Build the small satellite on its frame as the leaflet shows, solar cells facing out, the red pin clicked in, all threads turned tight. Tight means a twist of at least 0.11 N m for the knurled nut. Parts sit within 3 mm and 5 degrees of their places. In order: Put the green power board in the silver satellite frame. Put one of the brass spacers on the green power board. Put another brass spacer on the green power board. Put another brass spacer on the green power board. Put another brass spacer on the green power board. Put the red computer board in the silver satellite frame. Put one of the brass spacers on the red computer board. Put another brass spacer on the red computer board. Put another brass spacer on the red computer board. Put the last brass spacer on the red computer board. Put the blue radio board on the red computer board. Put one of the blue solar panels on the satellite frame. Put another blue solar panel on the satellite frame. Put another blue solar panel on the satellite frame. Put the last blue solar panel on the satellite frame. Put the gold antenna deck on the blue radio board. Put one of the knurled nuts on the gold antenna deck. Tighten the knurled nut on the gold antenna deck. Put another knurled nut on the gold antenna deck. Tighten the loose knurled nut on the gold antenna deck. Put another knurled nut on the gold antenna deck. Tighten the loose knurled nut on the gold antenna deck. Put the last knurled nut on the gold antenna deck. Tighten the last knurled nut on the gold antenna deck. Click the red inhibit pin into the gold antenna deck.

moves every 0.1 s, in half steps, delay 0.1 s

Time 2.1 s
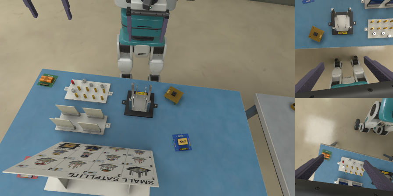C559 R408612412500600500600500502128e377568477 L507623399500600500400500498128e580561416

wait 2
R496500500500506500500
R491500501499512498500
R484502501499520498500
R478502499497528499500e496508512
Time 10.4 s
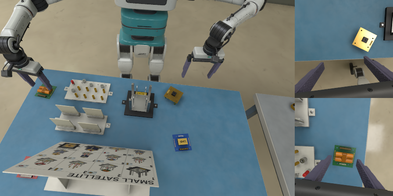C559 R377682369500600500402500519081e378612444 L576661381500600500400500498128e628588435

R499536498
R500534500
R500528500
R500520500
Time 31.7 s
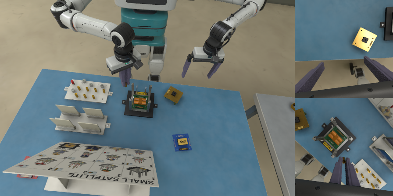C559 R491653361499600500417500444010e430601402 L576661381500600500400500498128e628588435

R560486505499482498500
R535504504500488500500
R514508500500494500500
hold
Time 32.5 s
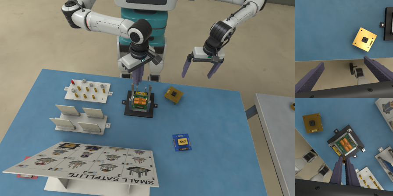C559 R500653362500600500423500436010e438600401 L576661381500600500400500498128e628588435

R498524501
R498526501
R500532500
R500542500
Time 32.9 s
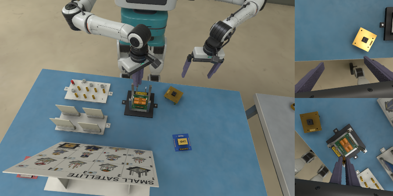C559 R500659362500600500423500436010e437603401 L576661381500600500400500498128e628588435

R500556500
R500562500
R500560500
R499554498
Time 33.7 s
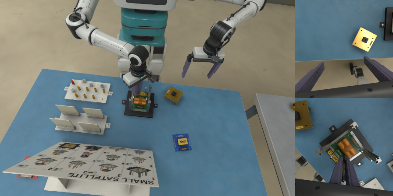C559 R500680362500600500423500436010e437613402 L576661381500600500400500498128e628588435

hold
R500502500
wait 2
R500500500500500500510
R500500500500500500506
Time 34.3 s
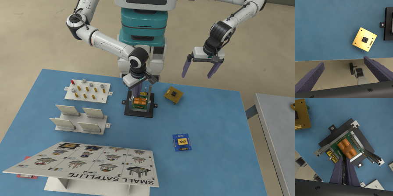C559 R500681362500600500423500436010e437614402 L576661381500600500400500498128e628588435

hold
hold
hold
hold
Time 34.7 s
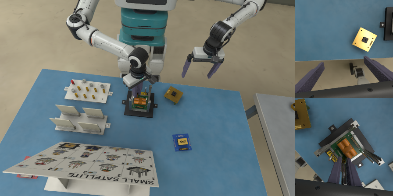C559 R500681362500600500423500436016e437614402 L576661381500600500400500498128e628588435

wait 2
R500484500
R500464500
R500440500
R500422500
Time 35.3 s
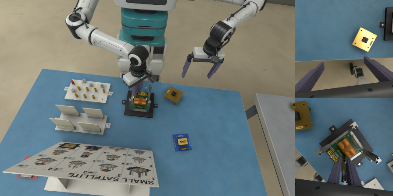C559 R500676362500600500423500436016e436610402 L576661381500600500400500498128e628588435

R500416500
R497422502
R477444505502498499500
R452468507500496500508
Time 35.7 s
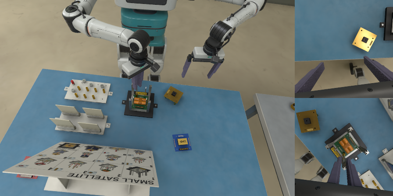C559 R499658362500600500423500436016e435602402 L576661381500600500400500498128e628588435

R426496511500494500500
R410514514500494500500
R404528516502494499500
R406536517503494501500
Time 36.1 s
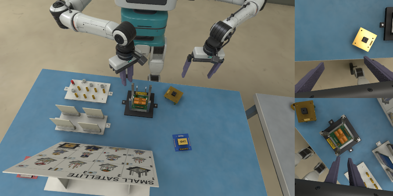C559 R482658365500600499426500433024e418604406 L576661381500600500400500498128e628588435

R411542516501494502500
R413546515501494502500
R420552512
R434558511500496500500
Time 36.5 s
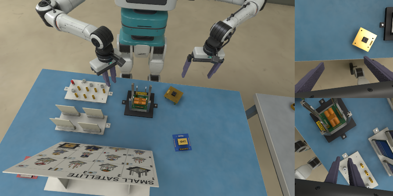C559 R463668368500600500429500429024e402609415 L576661381500600500400500498128e628588435

R459550507
R481534503500498500500
R494518502
hold
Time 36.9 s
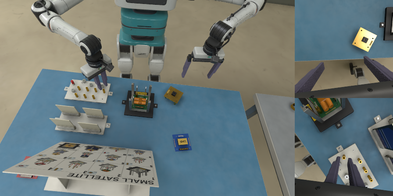C559 R455677369500600500431500428024e398612419 L576661381500600500400500498128e628588435

hold
hold
R502512499
R502524499
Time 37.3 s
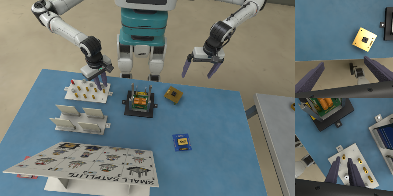C559 R455678369500600500430500428024e398613419 L576661381500600500400500498128e628588435

R500530500
R500528500
R501522502
R500516500
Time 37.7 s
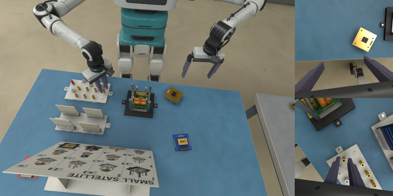C559 R455684369500600500431500428024e398615419 L576661381500600500400500498128e628588435

hold
hold
R500500500500500500476
hold
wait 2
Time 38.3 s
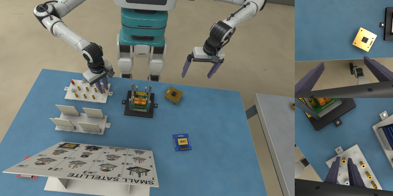C559 R455685369500600500431500428024e399616419 L576661381500600500400500498128e628588435

hold
hold
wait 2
R500486500
R503468498
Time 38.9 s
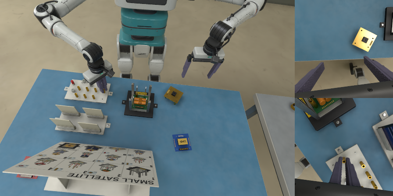C559 R455685369500600500431500428011e398615419 L576661381500600500400500498128e628588435

R518452491500502500500
R538442485
R554440478501504502500
R566440473
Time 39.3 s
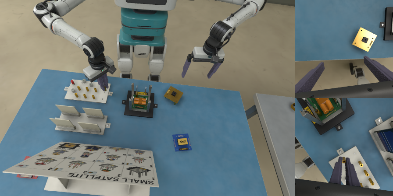C559 R461674367500600500430500429011e405611414 L576661381500600500400500498128e628588435

R572444469500504500500
R574448467
R577450468498502501500
R577452468498504501500
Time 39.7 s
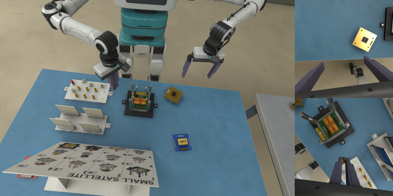C559 R476662360500600501428500431011e421605405 L576661381500600500400500498128e628588435

R579456467
R580458466499504498500
R582462465499504498500
R584468464497504499500
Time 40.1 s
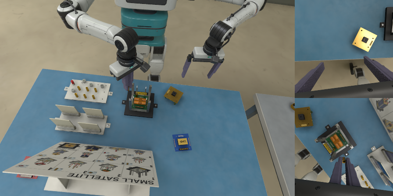C559 R494653353500600501426501433011e441598401 L576661381500600500400500498128e628588435

R581482463497504499500
R573496466497504499500
R547512477
R521520489498502501500
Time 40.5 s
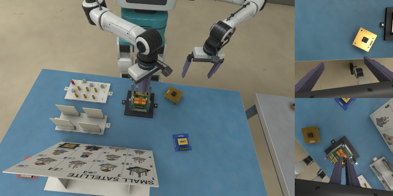C559 R510650346500600501424501435011e464595403 L576661381500600500400500498128e628588435

R506516494
hold
hold
hold
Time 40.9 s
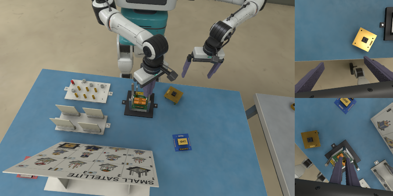C559 R512652345500600500423500436011e466595403 L576661381500600500400500498128e628588435

R498510501
R500520500
R500524500
R500524500
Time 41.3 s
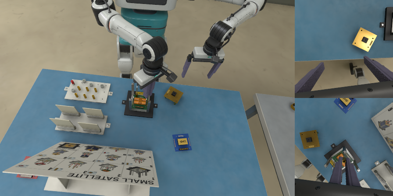C559 R512656345500600501423500436011e465597403 L576661381500600500400500498128e628588435

R500532500
R500542500
R500556500
R500562500
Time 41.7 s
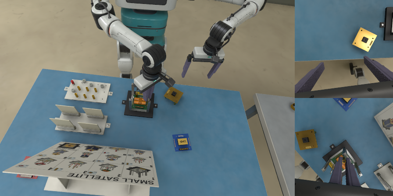C559 R512665345500600501423500436011e464602403 L576661381500600500400500498128e628588435

R500562500
R500554500
R502544499
R500534500
